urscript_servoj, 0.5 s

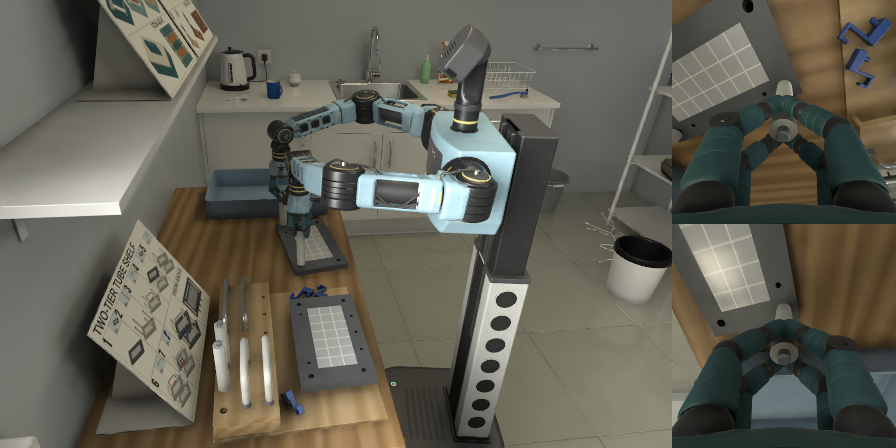R joints 93 45 -103 78 -86 80 -155, 556 -277 141, 0 0 -100, 99 13 0, 0, tips 19 -4 130, 19 5 131, -19 5 130, -19 -5 130. L joints 94 5 -103 78 -83 77 156, 471 -42 140, 0 -1 -100, 9 100 -1, 0, tips 19 3 130, 19 -6 131, -19 -5 130, -19 5 130. Torso joints 722. Base. Camera 337 1172 859, 2 -87 -49, -100 -4 2
servoj([1.6283, 0.7827, -1.8047, 1.3550, -1.4961, 1.3900, -2.7057]) # right
rq_move(255) # right
set_thumb([0.019, -0.004, 0.130]) # right
set_index([0.019, 0.005, 0.131]) # right
set_middle([-0.019, 0.005, 0.130]) # right
set_ring([-0.019, -0.005, 0.130]) # right
servoj([1.6358, 0.0957, -1.8061, 1.3531, -1.4496, 1.3497, 2.7201]) # left
rq_move(255) # left
set_thumb([0.019, 0.003, 0.130]) # left
set_index([0.019, -0.006, 0.131]) # left
set_middle([-0.019, -0.005, 0.130]) # left
set_ring([-0.019, 0.005, 0.130]) # left
set_torso([0.722])
set_base([0.000, 0.000, 0.0000])

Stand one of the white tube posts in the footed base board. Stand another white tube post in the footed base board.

servoj([1.6504, 0.7752, -1.8372, 1.3499, -1.4775, 1.3762, -1.6623]) # right
rq_move(254) # right
set_thumb([0.019, 0.023, 0.111]) # right
set_index([0.019, -0.034, 0.097]) # right
set_middle([-0.019, -0.034, 0.097]) # right
set_ring([-0.019, 0.034, 0.097]) # right
servoj([1.6200, 0.0887, -1.7803, 1.3461, -1.4810, 1.3859, 1.6812]) # left
set_thumb([0.018, -0.024, 0.110]) # left
set_index([0.019, 0.033, 0.097]) # left
set_middle([-0.019, 0.032, 0.098]) # left
set_ring([-0.019, -0.032, 0.098]) # left
set_torso([0.721])
set_base([0.000, 0.000, 0.0003])
